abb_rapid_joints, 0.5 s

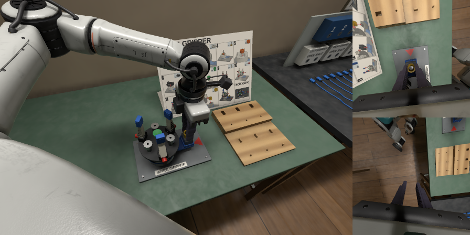R joints 121 63 -92 103 -69 111 -75, 400 -330 307, 0 0 -100, 88 48 0, 32. L joints 98 36 -104 108 -87 80 26, 424 133 88, 0 0 -100, -72 -70 0, 25. Torso joints 395. Base. Camera 140 35 511, 59 29 -76, 44 -90 0
T_ROB_R: MoveAbsJ [121.2,63.0,-92.3,103.1,-69.5,111.0,-74.7], vmax, fine, tool0;
T_ROB_R: g_MoveTo 32.3;
T_ROB_L: MoveAbsJ [97.7,35.6,-103.6,108.1,-86.9,79.6,25.8], vmax, fine, tool0;
T_ROB_L: g_MoveTo 24.5;
Set_torso [394.9];
Set_base [0.0,0.0,0.0];

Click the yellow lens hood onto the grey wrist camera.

T_ROB_R: MoveAbsJ [121.1,62.9,-92.4,102.9,-69.5,111.0,-74.8], vmax, fine, tool0;
T_ROB_L: MoveAbsJ [96.7,35.4,-104.1,107.7,-87.9,78.8,25.8], vmax, fine, tool0;
T_ROB_L: g_MoveTo 0.0;
Set_base [0.0,0.1,0.0];
